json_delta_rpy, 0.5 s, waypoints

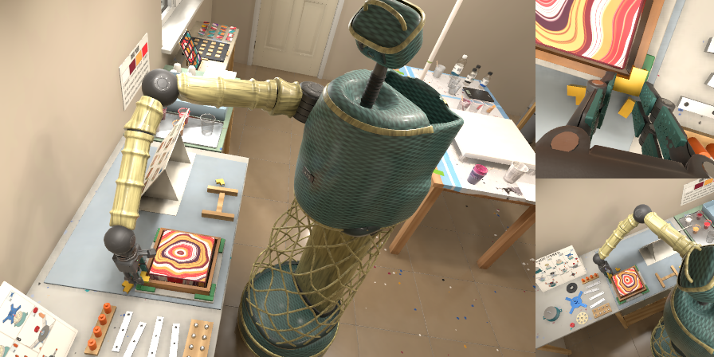R 762 -90 881, -16 -3 -99, 57 82 -12, 35. Base. Camera 890 648 2067, -46 -57 -68, -85 50 16

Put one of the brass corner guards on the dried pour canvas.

{"arm": {"position": {"x": -7.3, "y": -1.5, "z": -7.0}, "rotation": {"roll": 0.8, "pitch": -4.9, "yaw": -0.1}, "grip": 0.00}}
